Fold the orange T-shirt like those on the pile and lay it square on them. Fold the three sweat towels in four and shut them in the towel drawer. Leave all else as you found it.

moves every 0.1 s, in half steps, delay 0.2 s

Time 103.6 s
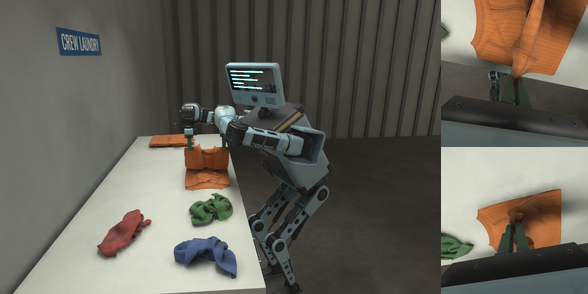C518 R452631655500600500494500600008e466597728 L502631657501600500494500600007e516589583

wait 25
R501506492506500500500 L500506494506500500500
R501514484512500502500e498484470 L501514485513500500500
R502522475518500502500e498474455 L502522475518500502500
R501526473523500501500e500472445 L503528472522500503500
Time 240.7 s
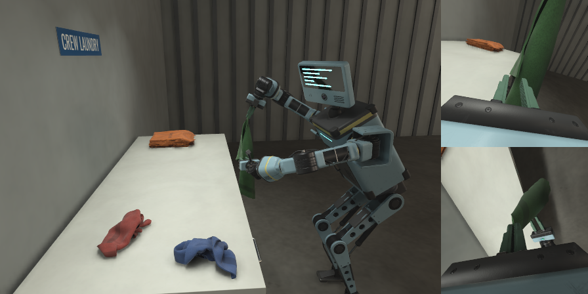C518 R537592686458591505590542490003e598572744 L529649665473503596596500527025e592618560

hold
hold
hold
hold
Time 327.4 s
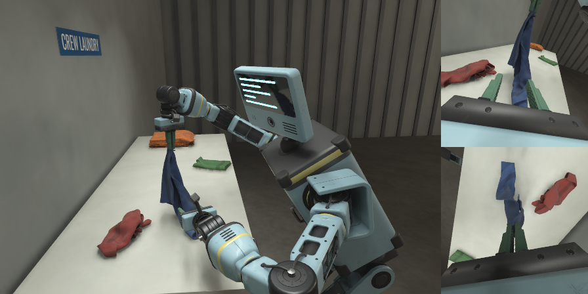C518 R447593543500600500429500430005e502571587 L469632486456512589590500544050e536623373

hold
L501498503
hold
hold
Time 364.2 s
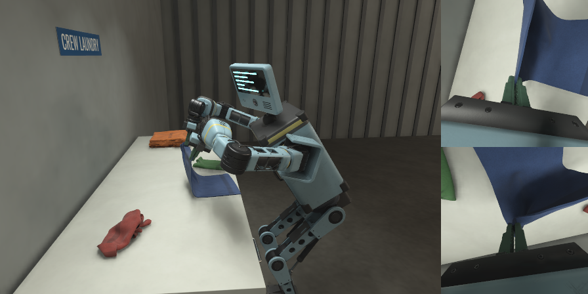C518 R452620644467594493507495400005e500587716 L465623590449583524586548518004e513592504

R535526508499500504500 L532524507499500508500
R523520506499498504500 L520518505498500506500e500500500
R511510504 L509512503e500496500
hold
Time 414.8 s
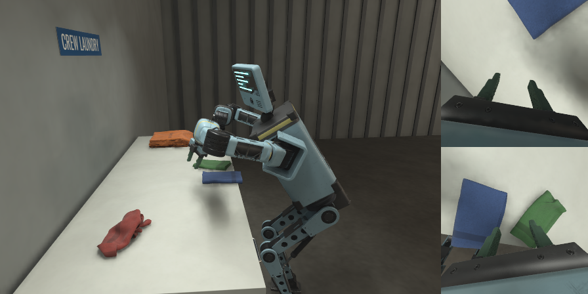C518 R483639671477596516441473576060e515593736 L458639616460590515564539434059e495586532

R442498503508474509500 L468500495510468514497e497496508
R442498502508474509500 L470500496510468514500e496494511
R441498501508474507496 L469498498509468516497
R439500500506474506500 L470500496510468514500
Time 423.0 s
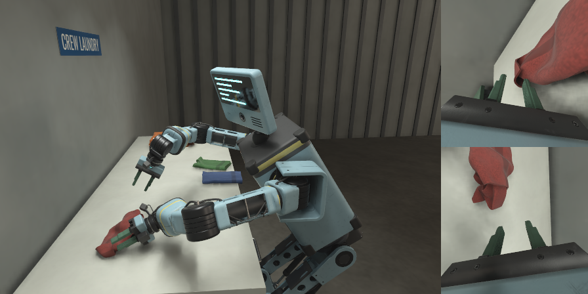C518 R408639548449586498414449495045e471597618 L401664478413537469523588541035e485614434

hold
hold
hold
L501498496507494504497
L501496492512490508495
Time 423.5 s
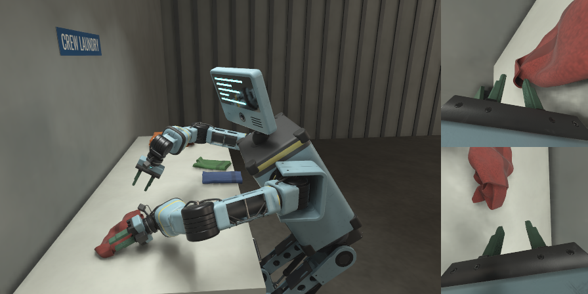C518 R408639548449586498414449495045e471597618 L400664478413537469523588541035e485614434

L497496490514490509500
L491494489514490509500
L486492491512490508500
L485494493509492505500
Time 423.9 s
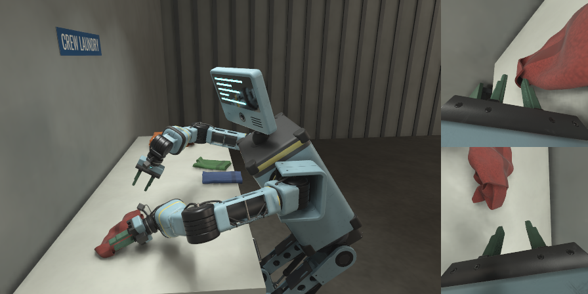C518 R408639548449586498414449495045e471597618 L400663477413535466515585550030e485616434

L492498497
L498498499
hold
hold
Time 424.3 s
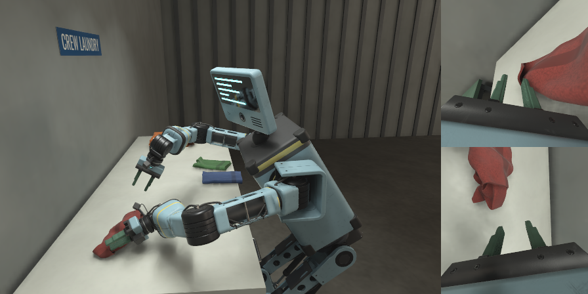C518 R408639548449586498414449495045e471597618 L398663475413534464510583555030e485617435

hold
hold
hold
L498500499
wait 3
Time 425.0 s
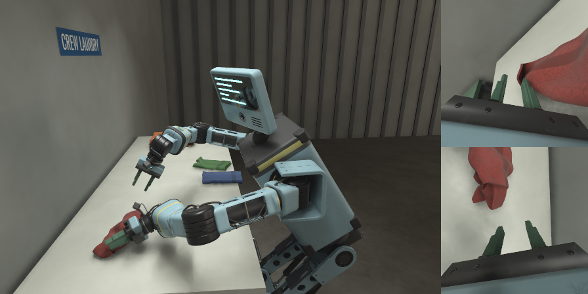C518 R408639548449586498414449495045e471597618 L397662475413534464510583555030e485617435

L499498504
L496496507
L493494508e494492511
L493492508
L496494505
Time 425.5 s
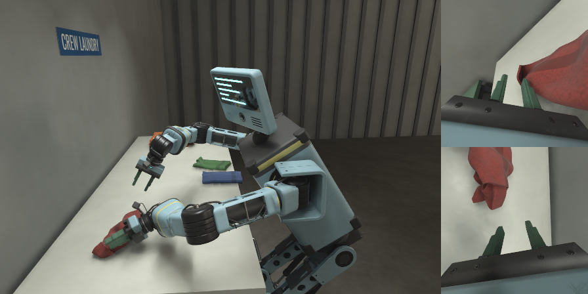C518 R408639548449586498414449495045e471597618 L396661476413534464510583555030e484616436

hold
hold
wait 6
L494498504
L487496508
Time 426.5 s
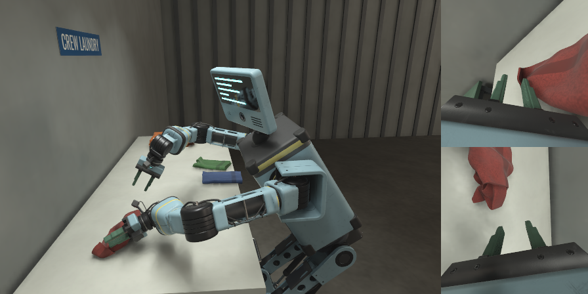C518 R408639548449586498414449495045e471597618 L396661477413534464510583555030e484616437

L480498508
L477502505
L474506495
L473510491500500500496
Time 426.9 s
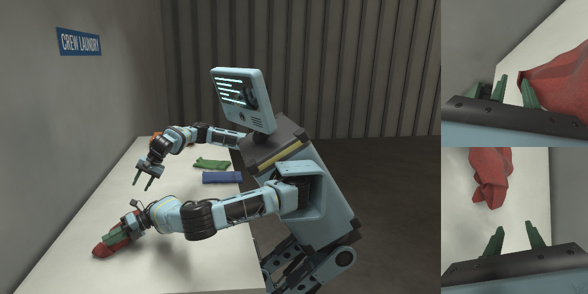C518 R408639548449586498414449495045e471597618 L393660478413534464510583555030e482616439

L475510492
L479510493500500500488
L489510496
L497510503500500500493
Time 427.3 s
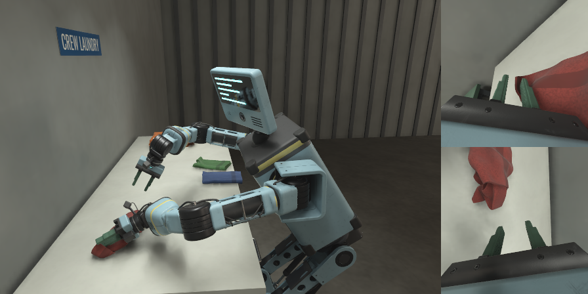C518 R408639548449586498414449495045e471597618 L387662477413534464510583555020e482618442

L500510506500500500493
L502510507500500500495
Le499498504
hold
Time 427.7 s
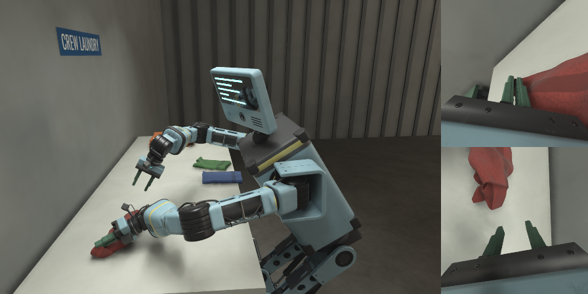C518 R408639548449586498414449495045e471597618 L386665477413534464510583555005e481620443

hold
hold
hold
hold
hold
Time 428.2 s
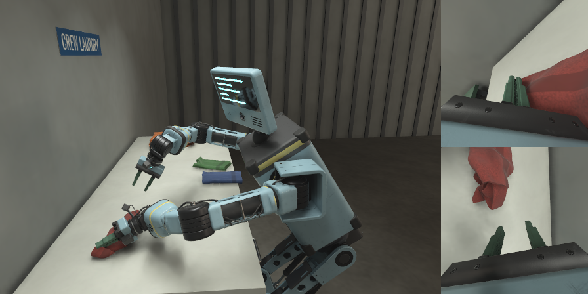C518 R408639548449586498414449495045e471597618 L386665478413534464510583555003e481619443

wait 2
R508496503494500498500 L502486501503504499500
R515490507488500498500 L504468501506510494500
R521484512482498498500 L505450504510514491500
R528484512478498497500 L509440505510518489500e515452463
R530488512476498496500 L511438506511520487500
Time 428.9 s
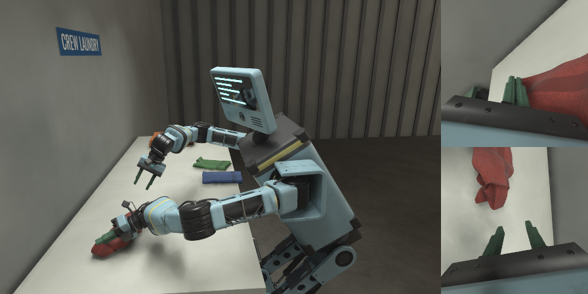C518 R411637549450586490413450499045e472597623 L387659478413539471517580557003e483615438

R530492510474498495500 L513438505511522485500
R529494508472498495500 L515438507511522485500
R528496505472498495500 L518440508511522485500
R527498507472498495500e511516525 L521440507514522484500e528456467
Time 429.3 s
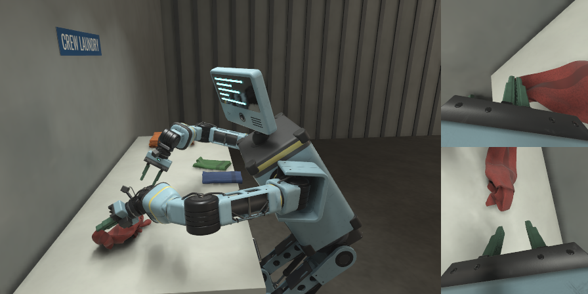C518 R418635551453584473412453507045e476602635 L390645479414550489534573559003e488604429

R527498507472498495500e524520546 L523442508514524484500
R528496505470498494500 L527442507512524483500
R528496505470498494500 L529440508511522485500
R526500505472498495500 L529446508512522483500
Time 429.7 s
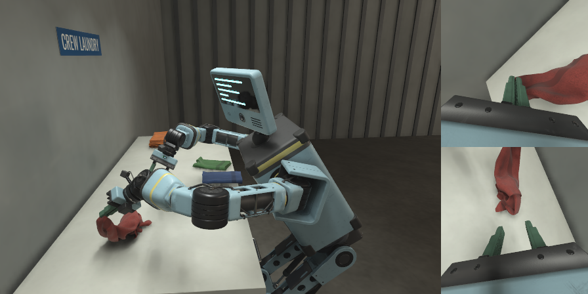C518 R424634553456578455410459516045e481606645 L395631481421560509553562558003e494595423

R524498504472498495500 L531444508514524484500
R527496503472498495500 L533446507514524484500
R525494500472498497500 L533446507511522485500
R525496500472498495500 L533448507511522485500
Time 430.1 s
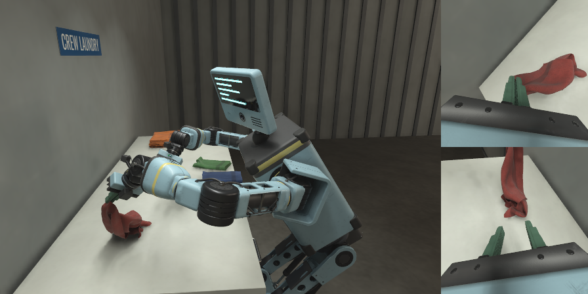C518 R429633553460568438409466523045e487613653 L402619483431567528570549553003e499591419

R523496500472498495500 L533448507514522484500
R524496498472496495500 L535450508514522484500
R524496498472496497500 L535450508512524483500
R523496495472498497500 L537450508511524485500
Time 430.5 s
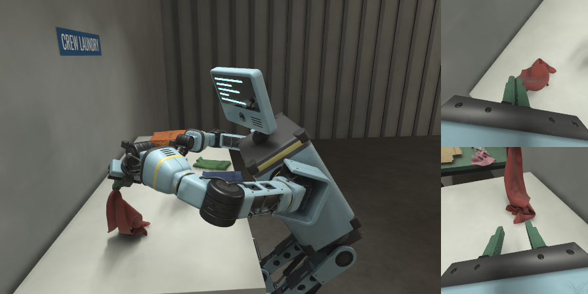C518 R435632553463554425407475528045e493618659 L410607485446571546583535544003e501590417

R523496495472498495500e525516519 L537450508511522485500e500488506
R523498495470498494500 L539452509512522483500e497486509
R522498493470498494500 L540452512514524484500e494490511
R522500493472498495500 L540454512514524484500
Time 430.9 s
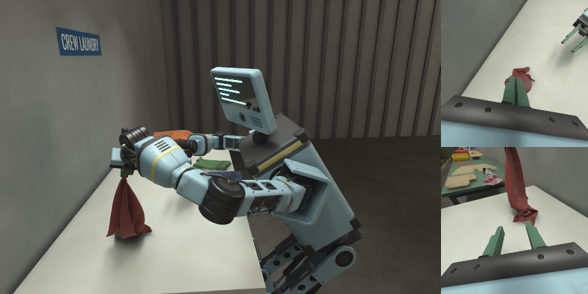C518 R440632552465537414406484531045e499623664 L419596486463571560593521531003e500588419

R522500491472498495500 L542452508512522483500
R520498490472498497500 L542454508511522485500
R518498491472498497500 L541456510511522485500
R515498493478498497500 L533466507511518487500
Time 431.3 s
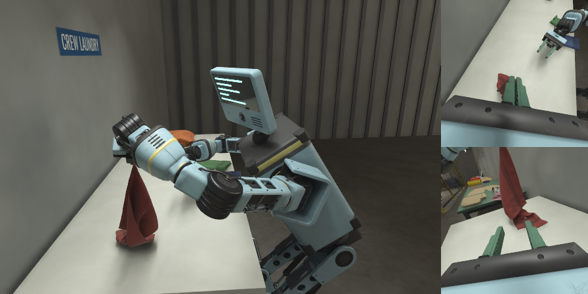C518 R445632550468519407405494532045e503629666 L428586488483568572598508516003e498586421

R510500495486500497500 L521476505507512492500
R506500496 L512488502503506497500
R503500499498500499500 L504496501501502498500
hold
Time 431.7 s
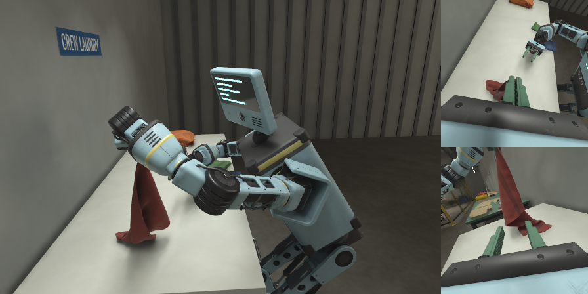C518 R447632549468509406405500532045e505634665 L433580490495564576600501506003e497585423

L500502500
hold
hold
R499500497
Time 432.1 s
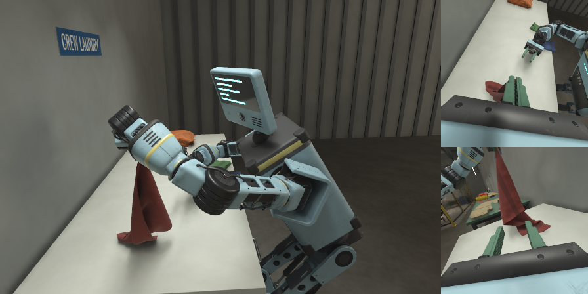C518 R447632549468509406405500532045e505635665 L433580490495564576600500506003e497585424

hold
hold
hold
hold
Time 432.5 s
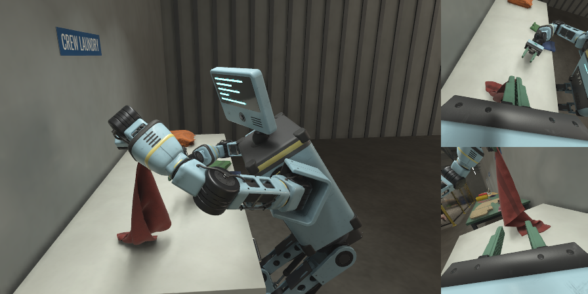C518 R447632548468509406405500532045e505635665 L433580490495564576600500506003e497585424

hold
hold
hold
L504500501497508503500
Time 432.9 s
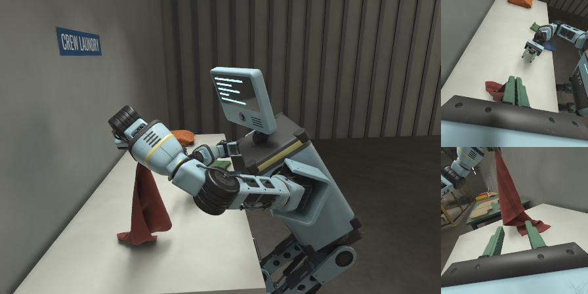C518 R447632548468509406405500532045e505635665 L433580490495564576600500506003e497585424

L508500503496514507500
L511498506492520510500e495488513
L515500505489524513500e495482515
L517500506487526514500
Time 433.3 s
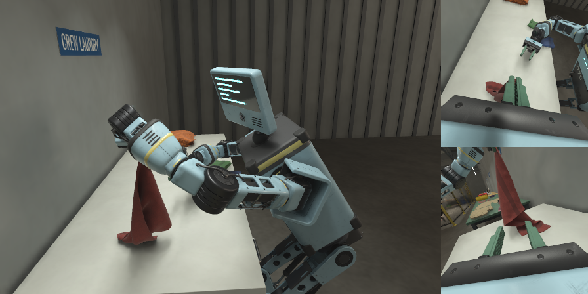C518 R447632548468509406405500532045e505635665 L435580490499567574600505497003e496584425

L515500505487528514500
L515498505489528515500
L515500505489528515500
L515500505489528513500
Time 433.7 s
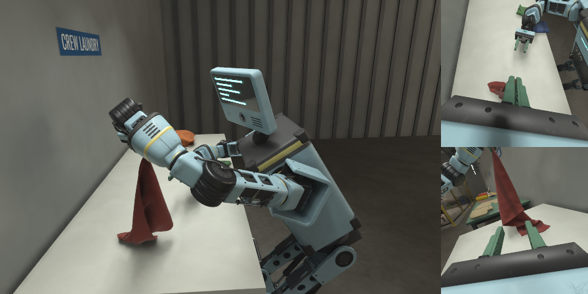C518 R447632548468509406405500532045e505635665 L438580491506574567596515475003e494582429

L515500505489528513500
L515500505489526515500
L516500503487526514500
L514500503487528514500
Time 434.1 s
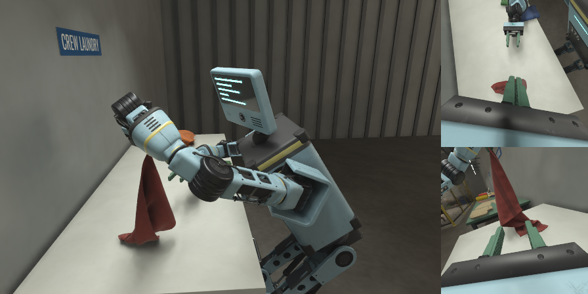C518 R447632548468509406405500532045e505635665 L442580492511580559586522454003e493580433

L513500505489528515500e500484513
L513500505489526513500
L514498503489526513500
L513500505489528515500
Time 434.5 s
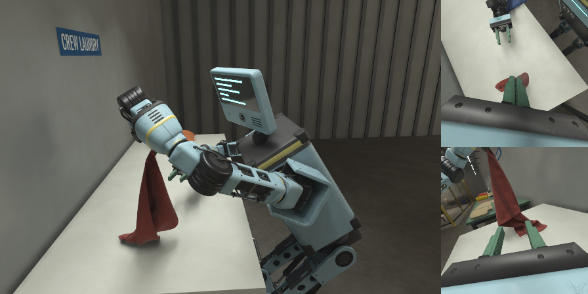C518 R447632548468509406405500532045e505635665 L445580493513586549572526436003e493577435

L513500505489528515500
L513500505487526514500
R500498500 L511498504489526515500
L511498504489528513500
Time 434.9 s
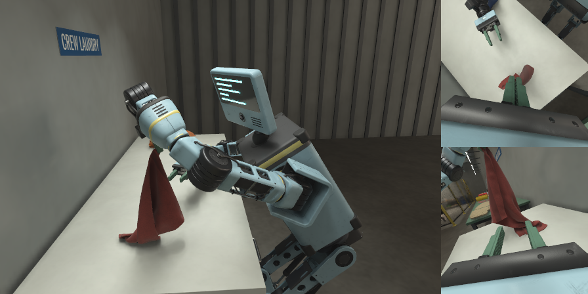C518 R447632548468509406405500532045e505635665 L448580494512592538554526420003e492575438

R500500500 L513498505489528513500e504486508
L513498505487528514500e507484504
L512498502489526515500e508486501
L511500504489526515500e508486501
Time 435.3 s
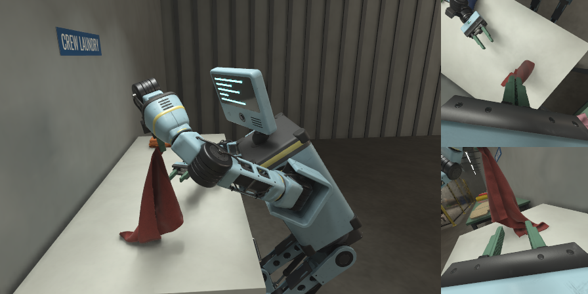C518 R447631548468509406405500532045e505634665 L450580495508596527533523408003e493573439

L509500503489526513500e508488503
L508498503490522509500e505490504
L506498502494514506500e504494501
hold
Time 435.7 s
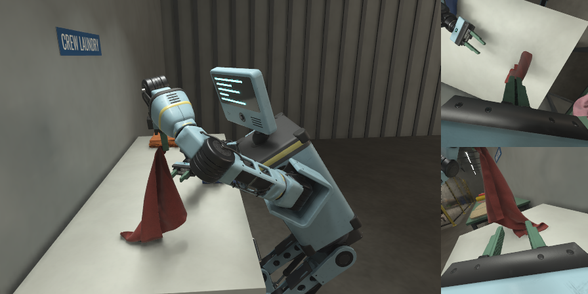C518 R447631548468509406405500532045e505634665 L453580496503598518513518402003e494570440

L500500500499502502500
L500500500
hold
hold
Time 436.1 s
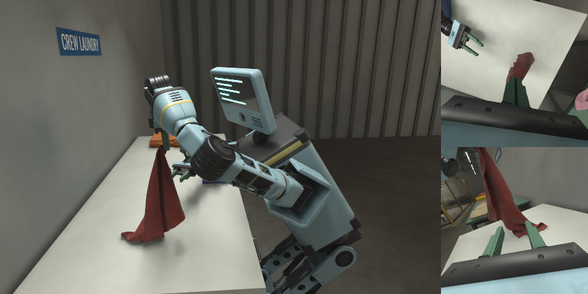C518 R447631548468509406405500532045e505634665 L453580496502599517510517402003e495570440

R500498500 L500498500
R500492500e503506497 L500492500e502492501
R500480500499500502500e507512492 L502480501e504480501
R500468500e508506488 L502466501e506468502
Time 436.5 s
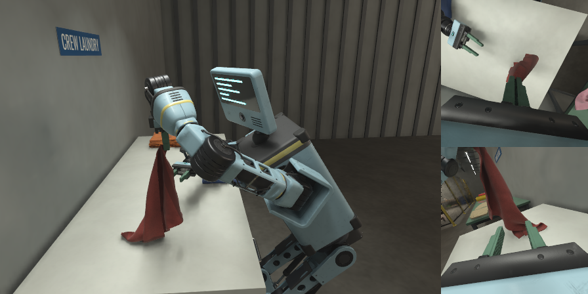C518 R447631548468509406405500532045e505635665 L453579496502598517510517402003e495569440

R500458500e508494488 L502458501499500502500e507458504
R500448500e505486487 L502448501e508452507
R502442501e505482487 L502444501e507450511
R502450501e504478489 L502450501e508452507
